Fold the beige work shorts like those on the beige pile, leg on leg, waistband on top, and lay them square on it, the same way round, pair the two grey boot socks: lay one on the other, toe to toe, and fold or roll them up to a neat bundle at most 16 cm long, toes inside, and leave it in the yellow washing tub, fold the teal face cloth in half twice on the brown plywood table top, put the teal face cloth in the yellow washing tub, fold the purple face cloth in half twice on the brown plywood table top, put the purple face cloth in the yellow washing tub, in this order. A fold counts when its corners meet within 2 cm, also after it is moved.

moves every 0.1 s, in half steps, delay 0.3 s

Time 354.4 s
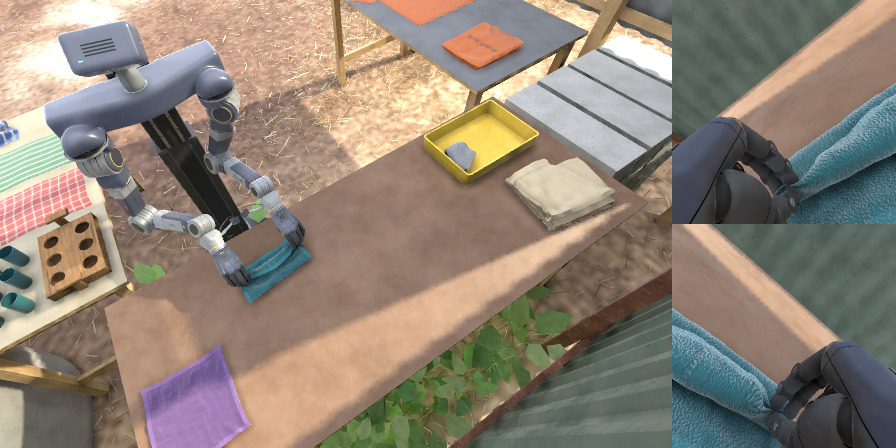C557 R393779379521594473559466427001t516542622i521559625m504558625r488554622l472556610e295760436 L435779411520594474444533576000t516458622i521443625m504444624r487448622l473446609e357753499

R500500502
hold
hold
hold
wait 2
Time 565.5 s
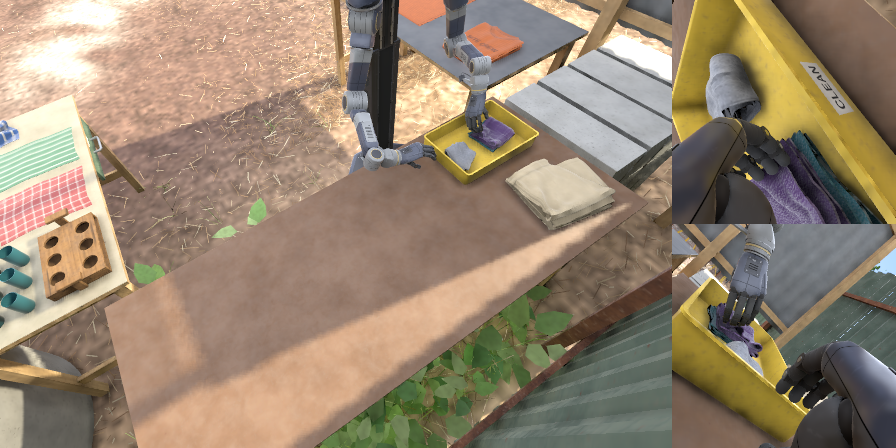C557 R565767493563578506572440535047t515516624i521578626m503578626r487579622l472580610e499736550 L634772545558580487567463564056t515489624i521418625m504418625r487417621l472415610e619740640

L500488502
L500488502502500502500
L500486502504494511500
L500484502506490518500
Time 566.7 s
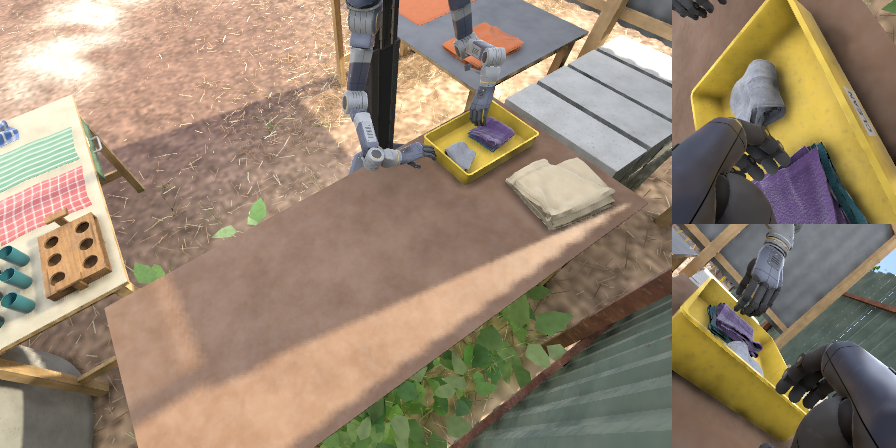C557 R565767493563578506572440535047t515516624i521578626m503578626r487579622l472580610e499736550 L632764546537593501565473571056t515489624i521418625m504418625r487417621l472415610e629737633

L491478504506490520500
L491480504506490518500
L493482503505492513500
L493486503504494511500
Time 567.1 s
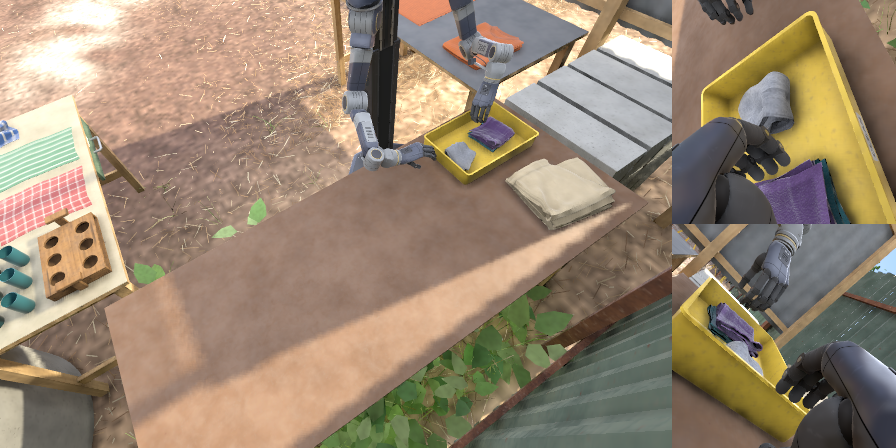C557 R565767493563578506572440535047t515516624i521578626m503578626r487579622l472580610e499736550 L630759546522597508562479575056t515489624i521418625m504418625r487417621l472415610e633735629

L495490503502496509500
L497494503501498504500
hold
hold
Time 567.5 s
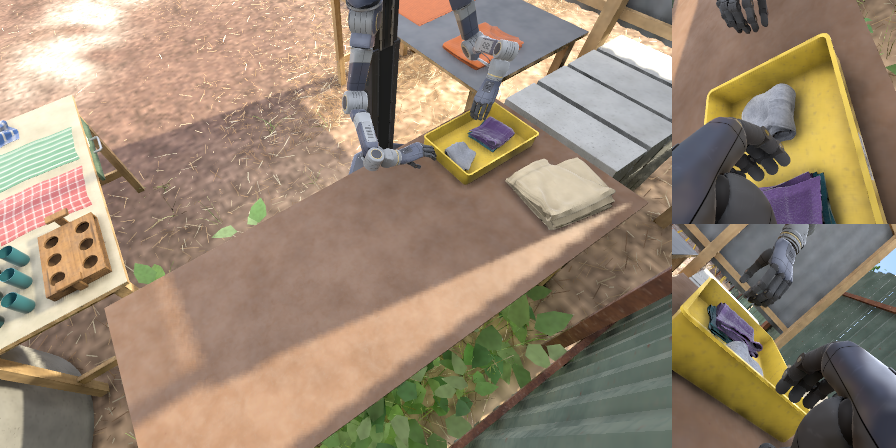C557 R565767493563578506572440535047t515516624i521578626m503578626r487579622l472580610e499736550 L628756547512598513560483578056t515489624i521418625m504418625r487417621l472415610e635734627

hold
L500500500500498500500
L500500500500494500500t501498500i500501500l500501500
L502500500500492500500t500499500
L502498502500488500500t500498500r500501500
L502500500500484500500t500499500
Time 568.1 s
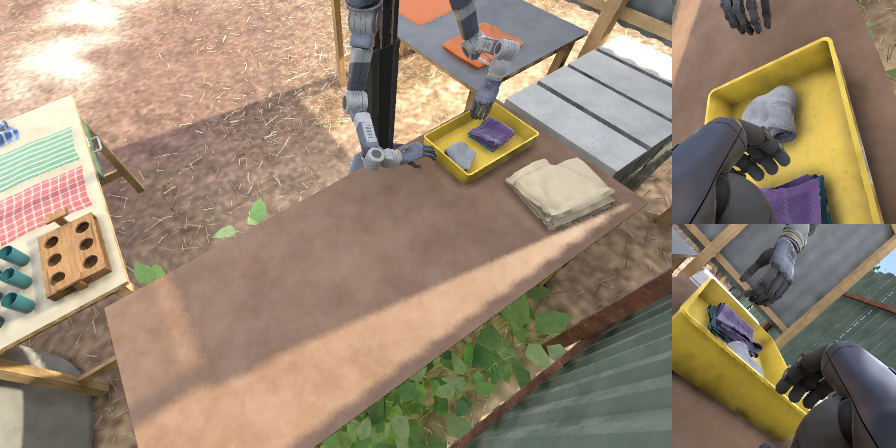C557 R565767493563578506572440535047t515516624i521578626m503578626r487579622l472580610e499736550 L628755547510599513559483579056t515489624i521418625m504418625r487417621l472415610e636734627

L502502498500480500500
L502502498500478500500m500501500
L502502500500476500500t500499500m500500501r500501500l500501500
L502504500498476500500i500501500m500501500
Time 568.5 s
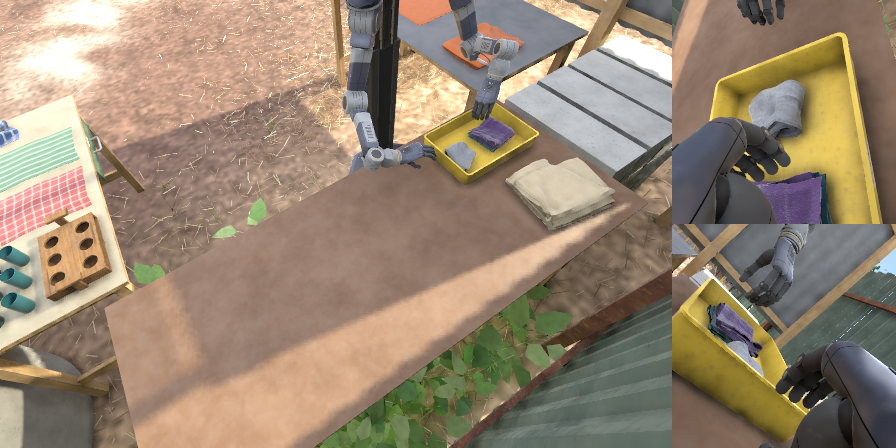C557 R565767493563578506572440535047t515516624i521578626m503578626r487579622l472580610e499736550 L628756546508599515549483586054t515488624i521419625m504418625r487418621l472416610e633735627

L502504498498476500500m501500500r500501500
L502504498500474500500t500495500i500503501m500502500
L502506498500474500500t500499500i500500501m499500500r500501500l500501500
L502506498500476500500t500496500i500502500m500502500
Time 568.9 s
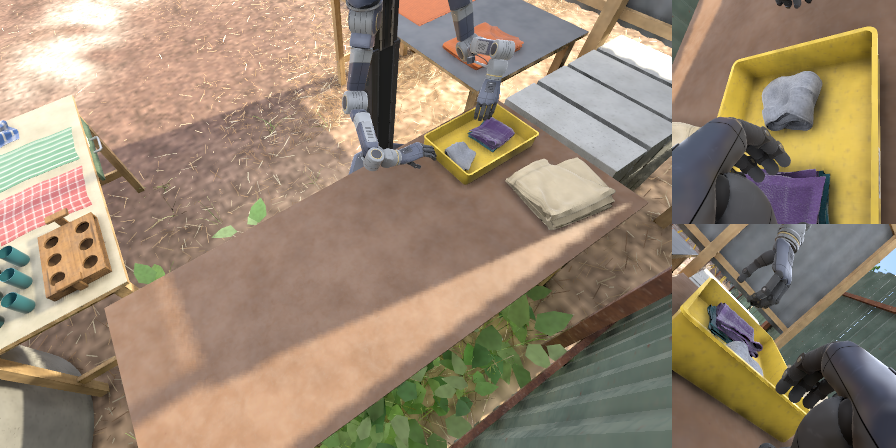C557 R565767493563578506572440535047t515516624i521578626m503578626r487579622l472580610e499736550 L629756546505599515532484593053t515487624i521419625m504419625r487419621l472417610e629737629

L502506500500476500500t500501500i500501500r500501500
L502508500500476500500
L502508500500476500500m500501500r500501500l500501500
L502508500498474498500
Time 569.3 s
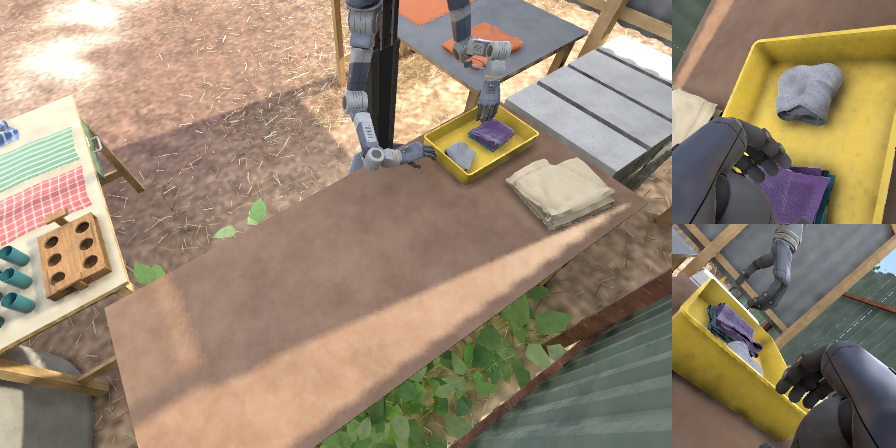C557 R565767493563578506572440535047t515516624i521578626m503578626r487579622l472580610e499736550 L629758545502599516516483597048t515484624i521421626m504420625r487420621l472418610e626738629

L502508500498474498500t500499500i500501500r500501500
L502510500500476500500t500499500m500501500
L502510498500476500500r500501500l500501500
L502510498500476500500
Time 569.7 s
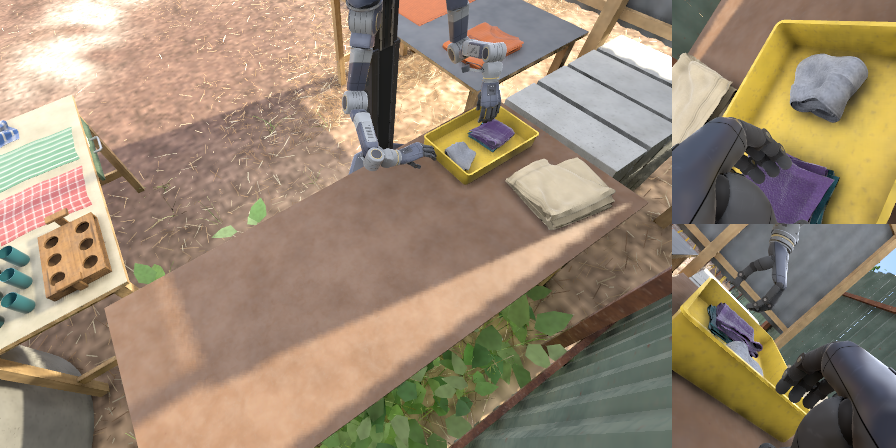C557 R565767493563578506572440535047t515516624i521578626m503578626r487579622l472580610e499736550 L630760545499599516495484599049t515485624i521421626m504421625r487420622l472419610e620740630

L502510500500476500500i500501500r500501500
L502510500500474500500t500499500m500501500
L500510500498474500500r500501500l500501500
L500510502498476500500m500501500
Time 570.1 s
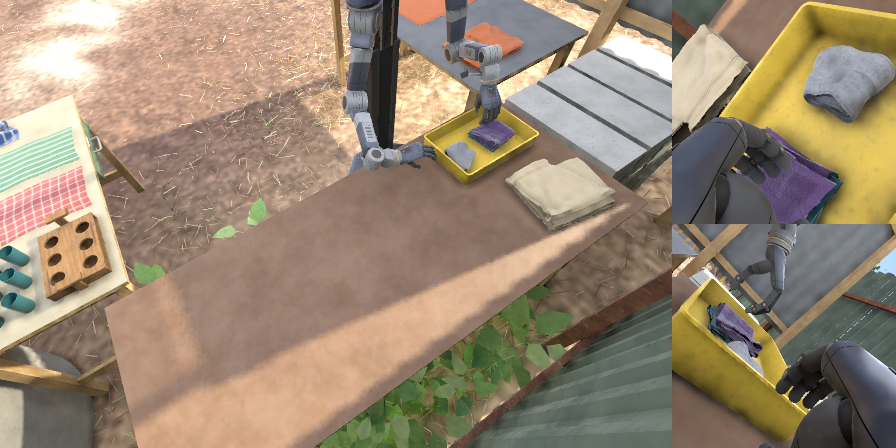C557 R565767493563578506572440535047t515516624i521578626m503578626r487579622l472580610e499736550 L630762544496599516477483596047t515484624i521422626m504422625r487421622l472420610e617741630

L502510502500480500500
L502512500500486500500
L502514500500492500500
L502518500500494500500
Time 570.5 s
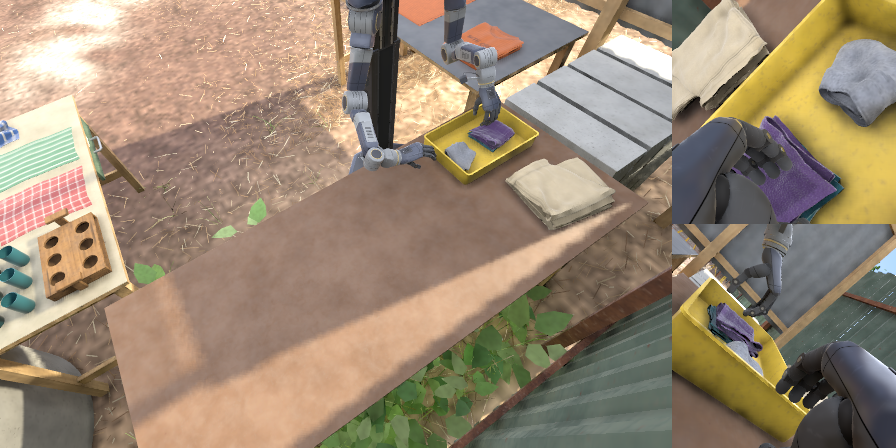C557 R565767493563578506572440535047t515516624i521578626m503578626r487579622l472580610e499736550 L630765544493599515460484590046t515484624i521423626m504423625r487422622l472420610e614741631

L500518500500494500500
L500518502500494500500
L500518502500494500500
L502518500498494500500
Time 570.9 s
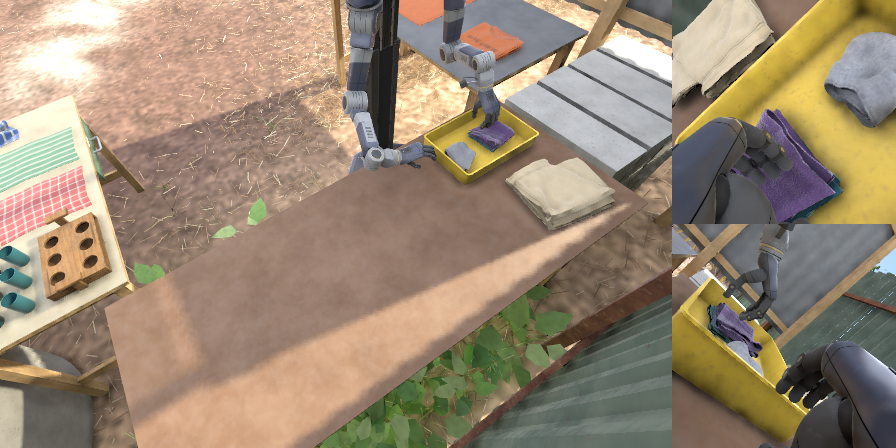C557 R565767493563578506572440535047t515516624i521578626m503578626r487579622l472580610e499736550 L630768543492599514455484588046t515484624i521423626m504423625r487422622l472420610e613741631

L502516500498496500500
L502512502500498500500
L502510500500498500500
L502510500
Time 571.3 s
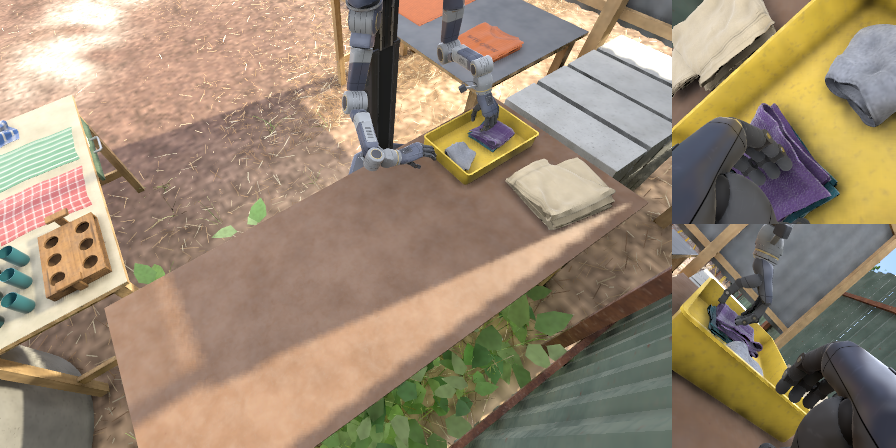C557 R565767493563578506572440535047t515516624i521578626m503578626r487579622l472580610e499736550 L631773543492599514451484586046t515484624i521423626m504423625r487422622l472420610e609742632

L500510500
L500508500
L502506498
L502504498
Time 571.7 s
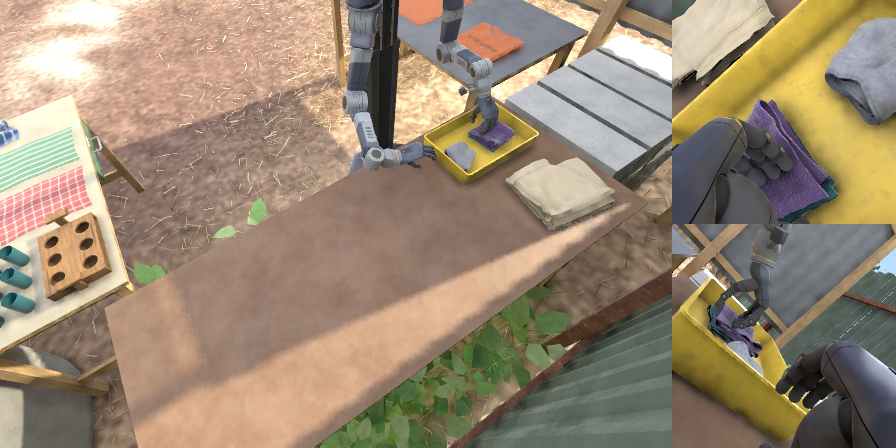C557 R565767493563578506572440535047t515516624i521578626m503578626r487579622l472580610e499736550 L631775543492599514450484585046t515484624i521423626m504423625r487422622l472420610e609742632

L502502498
L502502500
L502500500
L502500498
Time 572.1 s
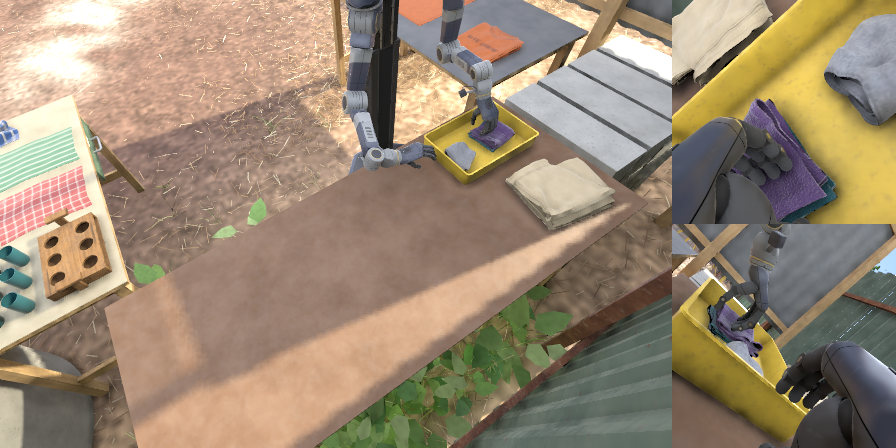C557 R565767493563578506572440535047t515516624i521578626m503578626r487579622l472580610e499736550 L631776542492599514450484585046t515484624i521423626m504423625r487422622l472420610e610742632

L503500497
Le519498498
L502498498
L505498497
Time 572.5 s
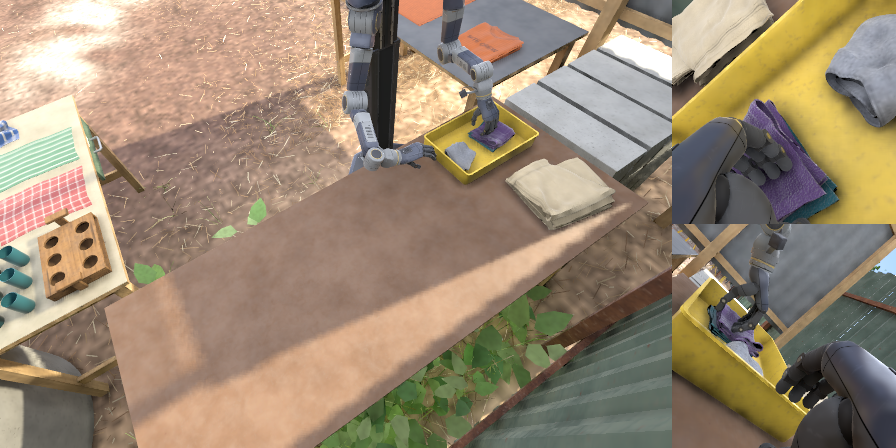C557 R565767493563578506572440535047t515516624i521578626m503578626r487579622l472580610e499736550 L632776541492599514450484585045t515484624i521423626m504423625r487422622l472420610e611742632

L503500497
L503500497
L503500497
L503500497
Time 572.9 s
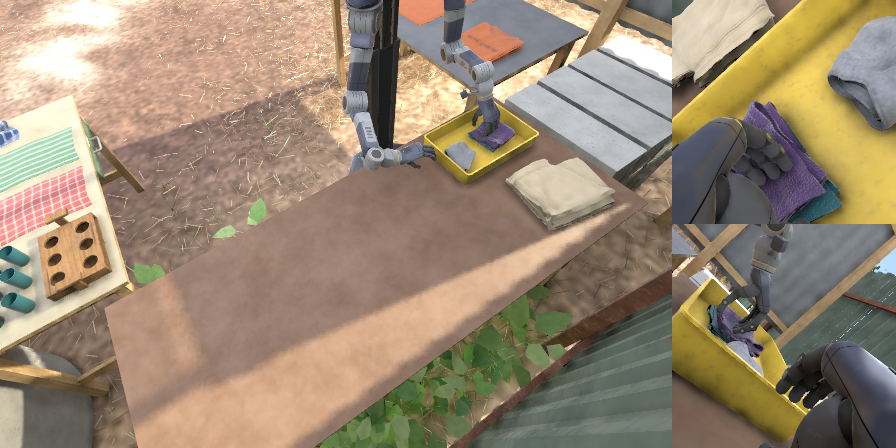C557 R565767493563578506572440535047t515516624i521578626m503578626r487579622l472580610e499736550 L632776541492599514450484585045t515484624i521423626m504423625r487422622l472420610e614741631

L503498497
L503498497
L502500498
L502500498
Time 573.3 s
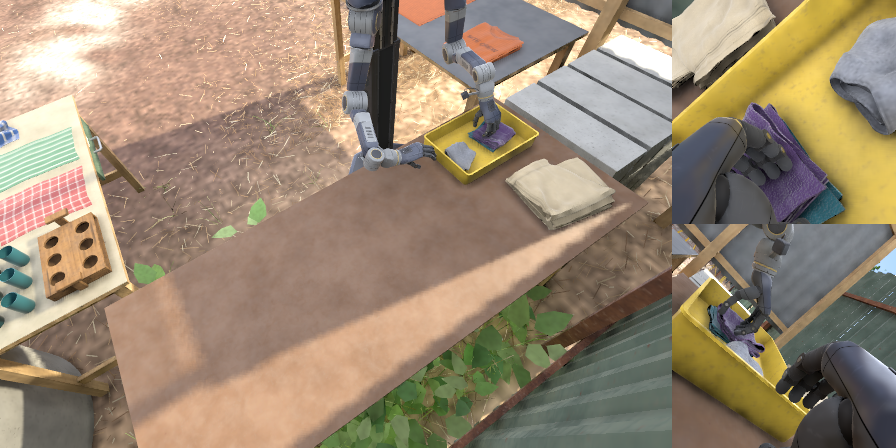C557 R565767493563578506572440535047t515516624i521578626m503578626r487579622l472580610e499736550 L633777539492599514450484585045t515484624i521423626m504423625r487422622l472420610e615741631

L502498498
hold
hold
hold
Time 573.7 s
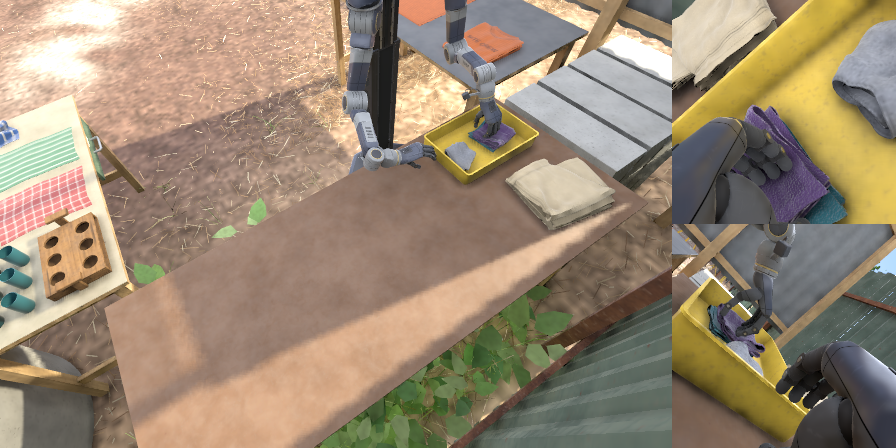C557 R565767493563578506572440535047t515516624i521578626m503578626r487579622l472580610e499736550 L634776538492599514450484585045t515484624i521423626m504423625r487422622l472420610e617741630

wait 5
L500498500
hold
L500498502
L500496502
hold
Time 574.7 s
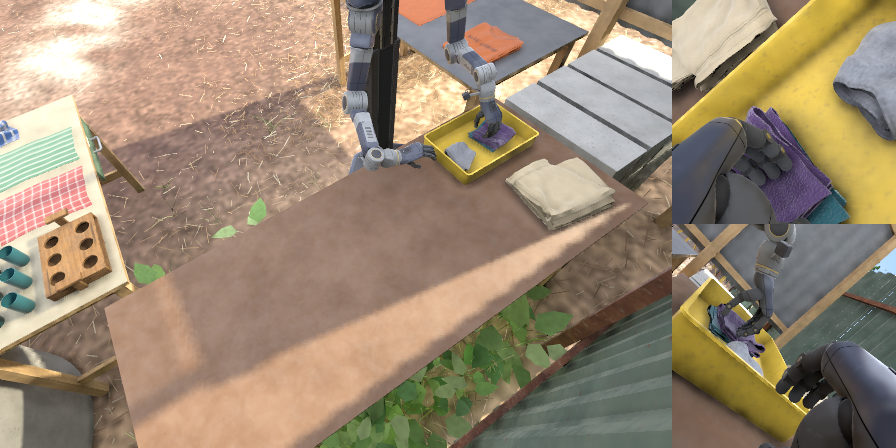C557 R565767493563578506572440535047t515516624i521578626m503578626r487579622l472580610e499736550 L634776538492599514450484585045t515484624i521423626m504423625r487422622l472420610e618740630

L502496502
hold
L500496502
L500496502
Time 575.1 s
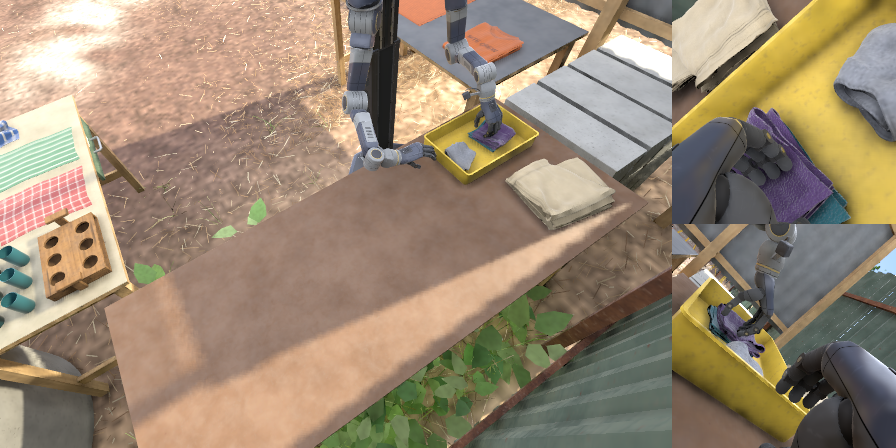C557 R565767493563578506572440535047t515516624i521578626m503578626r487579622l472580610e499736550 L634776538492599514450484585045t515484624i521423626m504423625r487422622l472420610e618740629

L500496502
L500496502
L500496502
L500496502
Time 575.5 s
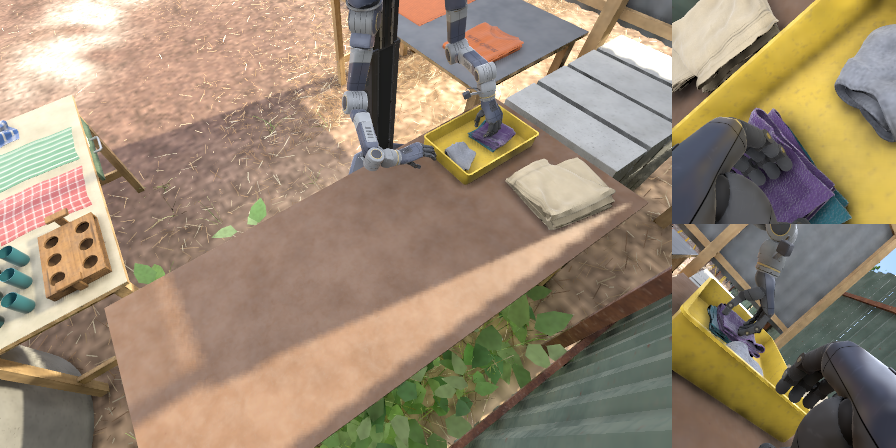C557 R565767493563578506572440535047t515516624i521578626m503578626r487579622l472580610e499736550 L634775538492599514450484585045t515484624i521423626m504423625r487422622l472420610e618740629

L500496502
L500496502
L500496502
L500496502
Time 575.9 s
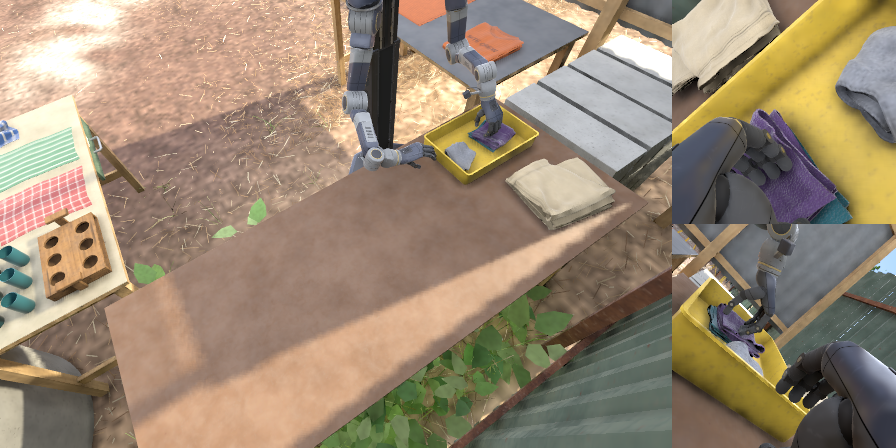C557 R565767493563578506572440535047t515516624i521578626m503578626r487579622l472580610e499736550 L634774538492599514450484585045t515484624i521423626m504423625r487422622l472420610e619740629

L500496502
L502494502
hold
L500496502
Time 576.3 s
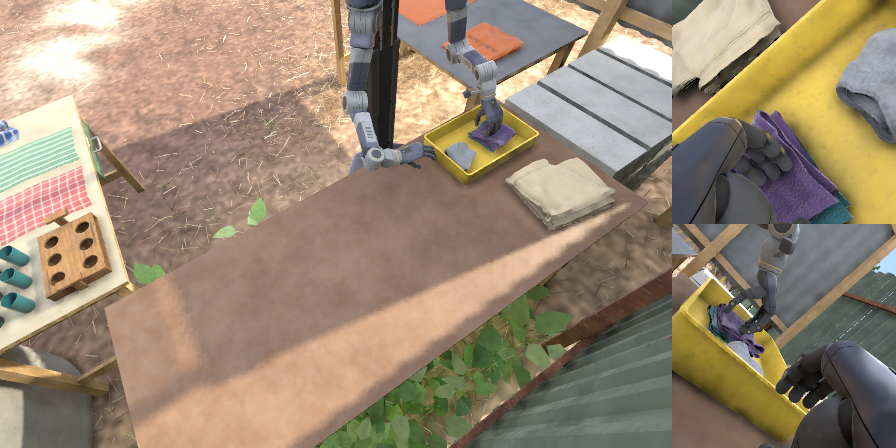C557 R565767493563578506572440535047t515516624i521578626m503578626r487579622l472580610e499736550 L634774538492599514450484585045t515484624i521423626m504423625r487422622l472420610e619740629

L500496502
L500494502
L500494502
L500494502
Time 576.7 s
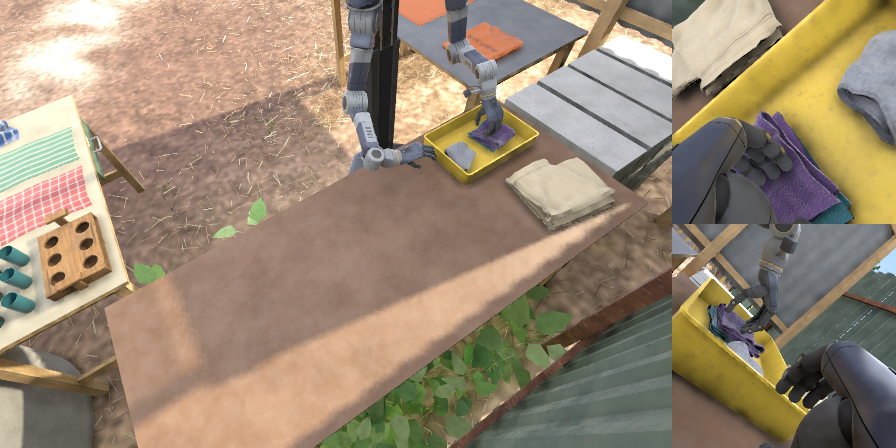C557 R565767493563578506572440535047t515516624i521578626m503578626r487579622l472580610e499736550 L634773538492599514450484585045t515484624i521423626m504423625r487422622l472420610e619740629

L502494502
L502492502
L500492502
L500492500
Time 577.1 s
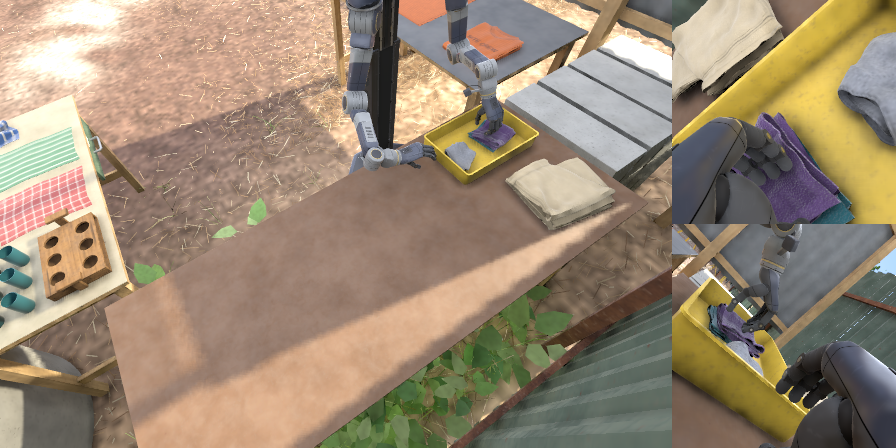C557 R565767493563578506572440535047t515516624i521578626m503578626r487579622l472580610e499736550 L634772538492599514450484585045t515484624i521423626m504423625r487422622l472420610e620740628

L500492500
L500490502
L499488504
L499488504
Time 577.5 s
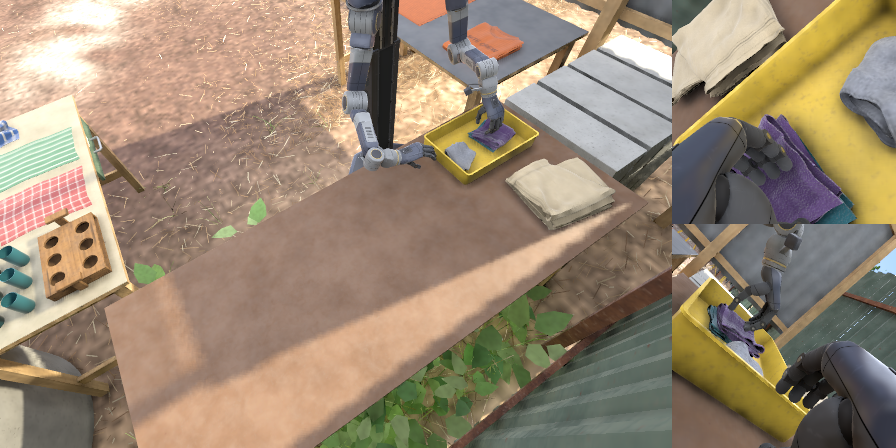C557 R565767493563578506572440535047t515516624i521578626m503578626r487579622l472580610e499736550 L634770538492599514450484585045t515484624i521423626m504423625r487422622l472420610e621740628

L499486504
L499484504
L500482502
L498480502
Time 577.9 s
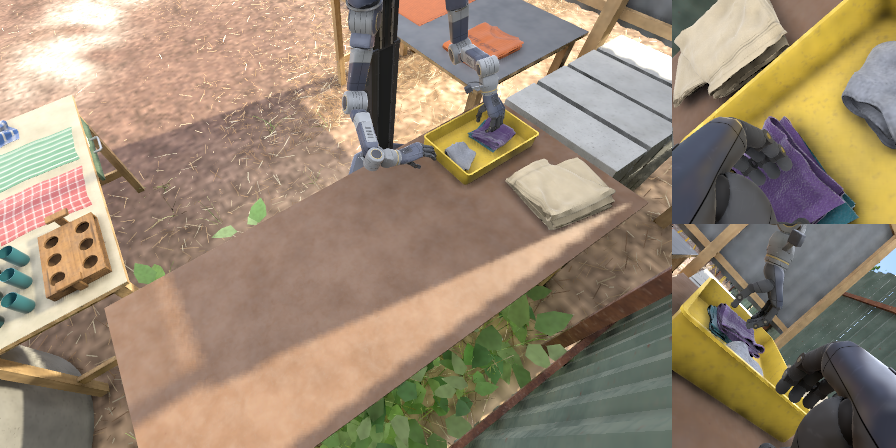C557 R565767493563578506572440535047t515516624i521578626m503578626r487579622l472580610e499736550 L634768538492599514450484585045t515484624i521423626m504423625r487422622l472420610e622740627

L497480503
L499480506
L499476506
L499476504
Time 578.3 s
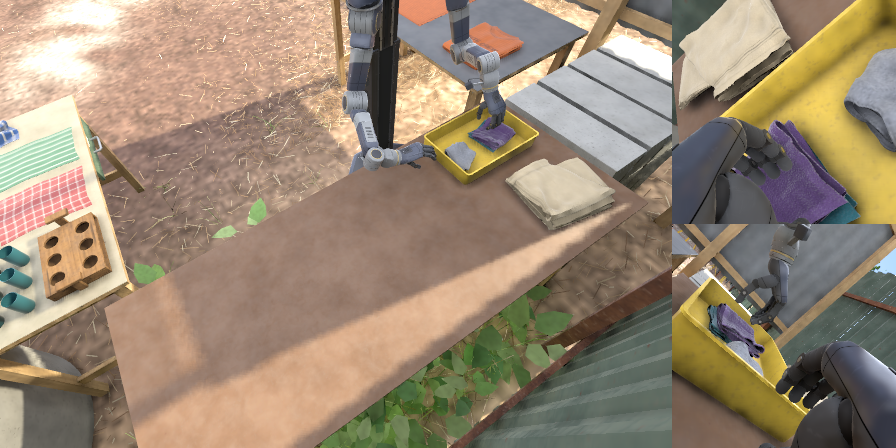C557 R565767493563578506572440535047t515516624i521578626m503578626r487579622l472580610e499736550 L634764538492599514450484585045t515484624i521423626m504423625r487422622l472420610e623739626

L499476504
L497478503
L497482503
L499486504
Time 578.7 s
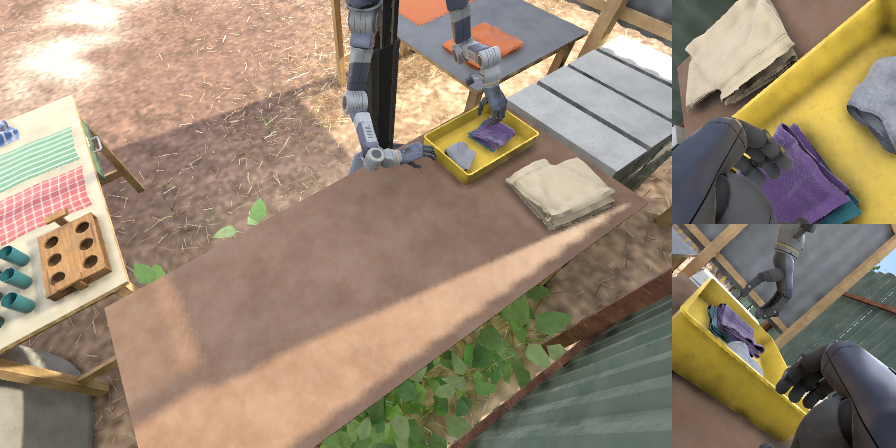C557 R565767493563578506572440535047t515516624i521578626m503578626r487579622l472580610e499736550 L634759539492599514450484585045t515484624i521423626m504423625r487422622l472420610e625738625

L499490504
L500494502
L500496502
hold
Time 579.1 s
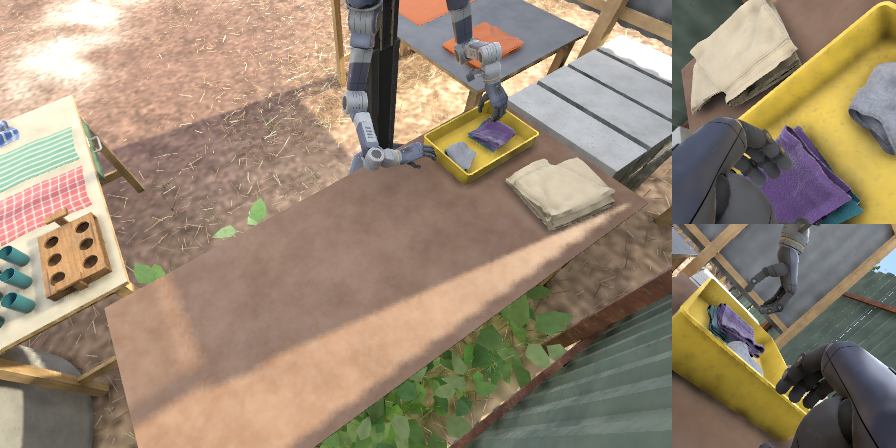C557 R565767493563578506572440535047t515516624i521578626m503578626r487579622l472580610e499736550 L633756539492599513450484585045t515484624i521423626m504423625r487422622l472420610e627738624

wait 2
R500496502r500499500 L502498502
R498494502500502502500r501500500 L501496504t500501500i500499500m500499500r500499500l500499500
R493488503499506504500r500501500 L501490506498500498500
R491484504501508504500t500498500i500502500m501502500r500502500l500502500 L502486511497500497500t500502500i500498500m500498500r500498500l500498500
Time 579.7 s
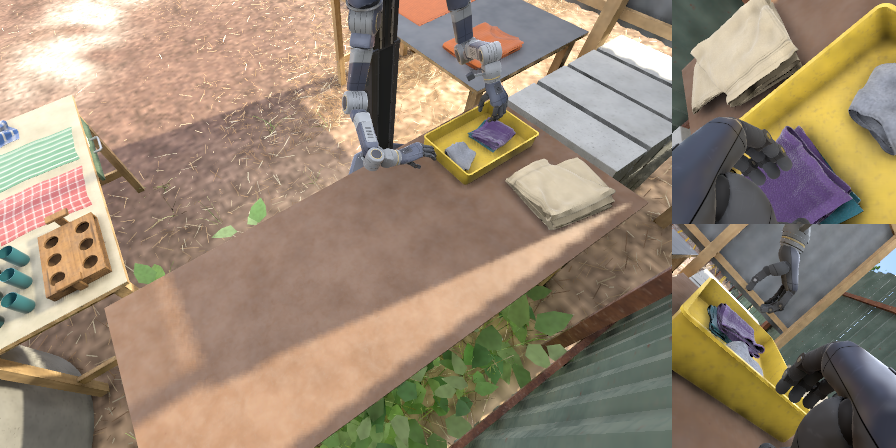C557 R565767493563578506572440535047t515516624i521578626m503578626r487579622l472580610e499736550 L633755539492599514450484585045t515484624i521423626m504423625r487422622l472420610e627737623

R488480506501510504500 L501484515497500497500
R485476505501514506500t500497500i500503500m500503500r500502500l500503500 L503482515497500497500t500503500i500497500m500497500r500498500l500497500
R482470506502516509500 L504478517495500497500t500502500r500498500
R482468506502516509500t501497500i500503500m500503500r500503500l500502500 L506476520495500497500t500503500i500497500m500497500r500497500l500497500
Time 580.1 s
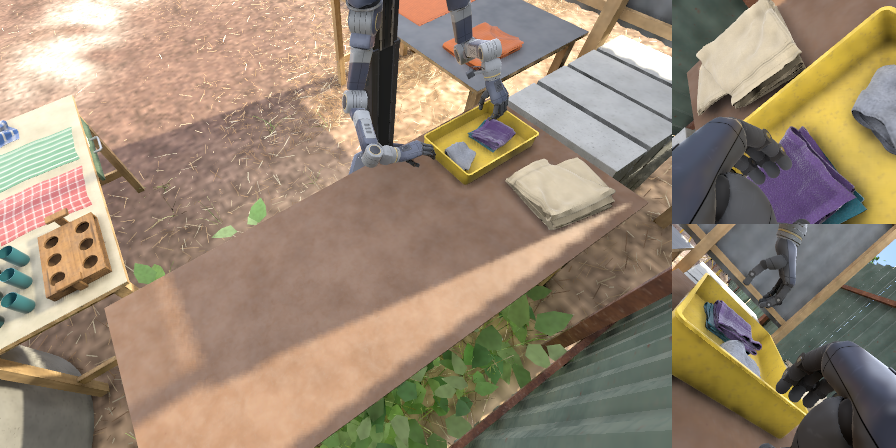C557 R563764493560580502576442530050t514514624i521579626m504579626r488580622l472582610e499738554 L634753541493599512450486586049t515485624i521421626m504421625r487421622l472419610e626738625

R482470508502516509500 L505476522495500497500
R482472508502516509500t500497500i500503500m500503500r500503500l500503500 L505478522495500497500t500503500i500497500m500497500r500497500l500498500
R482472508502516509500t500498500 L505478524495500497500
R482472508502516509500t500497500i500503500m500503500r500503500l501503500 L505480524495500497500t500503500i500497500m500497500r500497500l500498500
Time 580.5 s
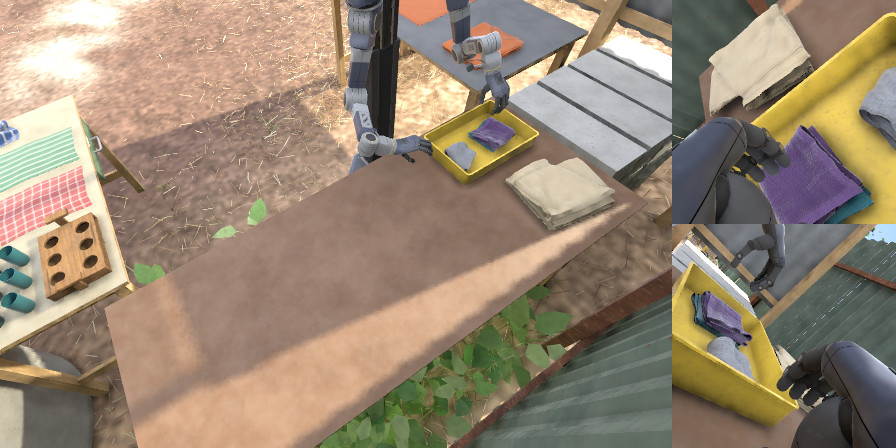C557 R559758493555584496582447520056t515511624i521582626m504582626r488583622l472585610e500740561 L635748544496600508450491586055t515488624i521418626m504418625r487418622l472415610e624739627

R482472508502516509500m500502500r500502500 L507480524495500497500
R480472508500516508500t500497500i500503500m500503500r500503500l500502500 L507482524495500497500t500503500i500497500m500497500r500497500l500497499
R479472510502516509500 L506482526495500497500
R481474510502516509500t500497500i500503500m500503500r500503500l500502499 L506482526493500496500t500503500i500497500m500497500r500497500
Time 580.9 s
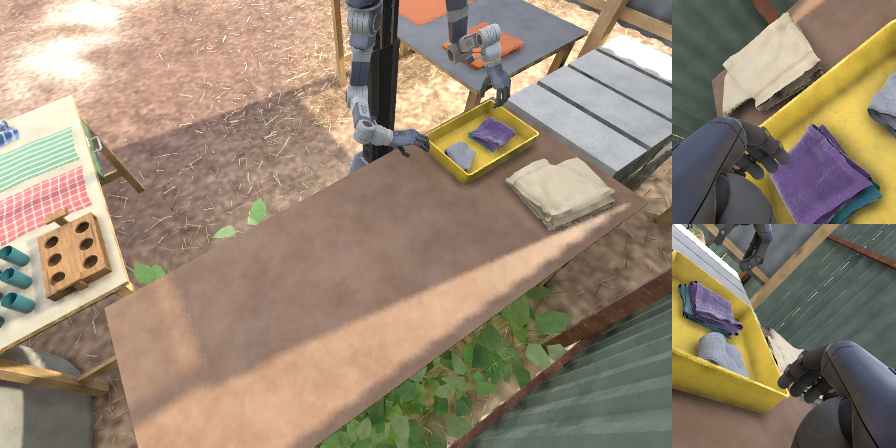C557 R555752495548587491588452508062t515509624i521585626m504585625r488586622l473589609e502741566 L636743549498600504450496586061t515491624i521415626m504415625r487414622l472412610e619740630

R481476510505518507500 L506484528493500496500l501500500
R481476510505518505500t500497500i500503500m500503500r500503500l500505498 L506484528495500497500t500504500i500497500m500497500r500497500l501499500
R479476510507518506500 L508484528495500497500
R479476510506520508500t500497500i500503500m500503500r500503500l499506498 L507486530495500497500t500504500i500497500m500497500r500497500l499497499
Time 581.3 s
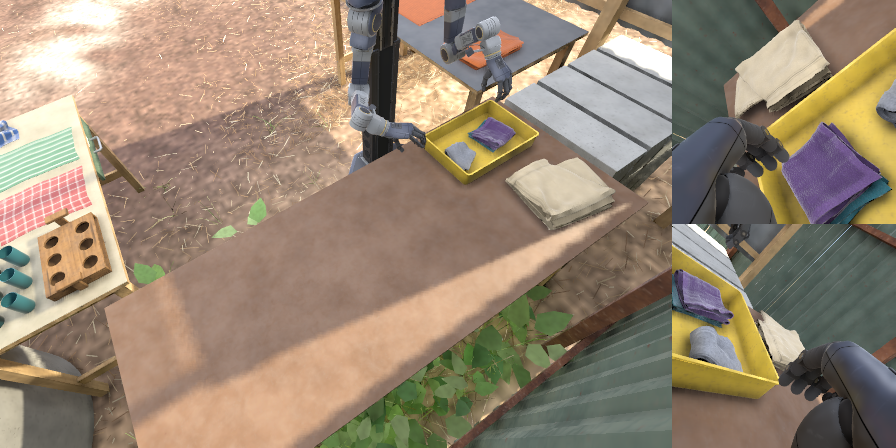C557 R551748496542590487590457498067t515506624i521588626m504588625r487589622l473588610e504741569 L638740553501600499450501586066t515494624i521412626m504412625r487412622l472410609e614741632

R481476510506520508500 L507486530495500497500l499497499
R481476512506518508500t500496500i500503500m500503500r500503500l499505498 L509486533495500495500t500503500i500497500m500497500r500497500l499496498
R479478512506518508500t500497500 L508488535493500496500
R479478512507520506500t500497500i500503500m500503500r500503500l500504498 L508488535493500496500t500503500i500497500m500497500r500497500l500497499
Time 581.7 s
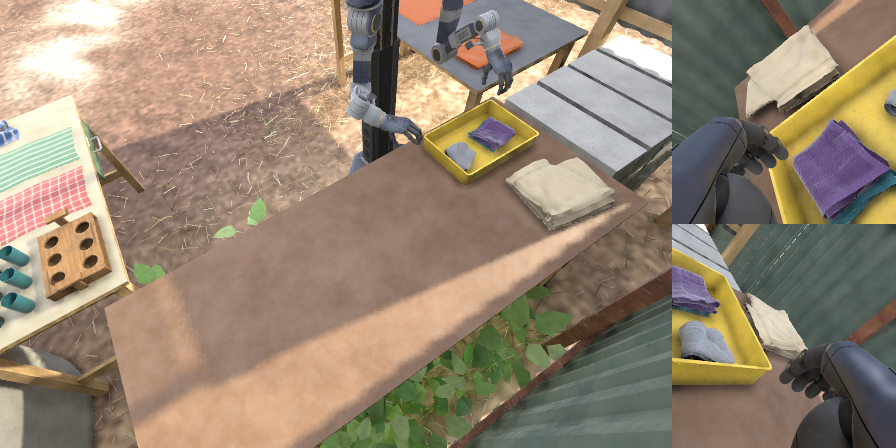C557 R547742498536592486591462482073t515503624i521591626m504591625r487592622l473591609e505742572 L639737559503600495450506586074t515498624i521409626m504409625r487409622l473408608e605742634

R479478512505520505500t500498500 L508488535495500497500
R480478514505518507500t500497500i500503500m500503500r500503500l499505498 L508488537495500497500t500503500i500497500m500497500r500497500l500495498
R480478514506518508500l499505498 L509488539495500497500e448490486
R481480512506518508500t500497500i500502500m500503500r500503500l499505498 L510490537495500497500t501502500i500497500m500497500r500497500l500497499e453490483
